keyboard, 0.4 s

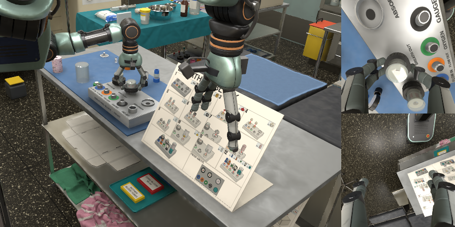R 109 372 605, 0 100 0, -34 0 94, 126, tips 0 -75 146, 12 74 147, -12 74 147. L -123 656 1313, 1 100 0, -99 1 -17, 47, tips 0 31 145, 12 -34 147, -12 -32 147. Base. Camera 736, 3 51 86, 100 -6 0

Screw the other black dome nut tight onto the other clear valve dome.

L> d1 e49 x15
